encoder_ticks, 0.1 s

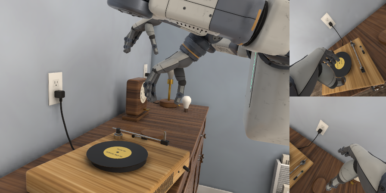R joints 96 54 -61 109 -106 98 -131, 464 -196 372, 0 0 -100, 100 0 0, 96, tips 15 -12 123, 21 106 124, 4 106 125, -13 107 122, -28 104 102. L joints 104 15 -91 136 69 -101 119, 312 -12 240, 1 1 -100, -100 0 -1, 51, tips 15 -14 124, 21 -80 125, 4 -80 125, -13 -81 121, -28 -83 109. Torso joints 548. Camera 159 615 367, 32 -93 -19, -94 -33 6
3136,2662,1356,3284,841,3165,557,96,15,-12,123,21,106,124,4,106,125,-13,107,122,-28,104,102,3233,2214,1007,3590,2834,895,3403,51,15,-14,124,21,-80,125,4,-80,125,-13,-81,121,-28,-83,109,548

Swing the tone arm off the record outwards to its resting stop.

done
